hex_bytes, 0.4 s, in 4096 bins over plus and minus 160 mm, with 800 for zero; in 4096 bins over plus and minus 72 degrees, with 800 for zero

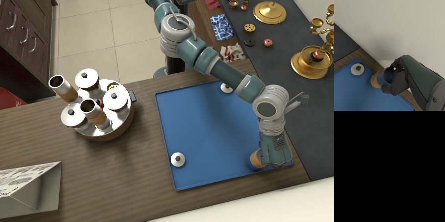R 290 658 146, 0 100 1, 37 1 -93, 32, tips 15 13 125, 15 76 125, 6 43 74, -10 40 65, -22 40 59. Base. Camera 811, -5 90 43, 100 5 0

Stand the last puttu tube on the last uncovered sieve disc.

78676A62C800800800D898249357A48286DC79F8018017C78018007C880D80D7D3800800800
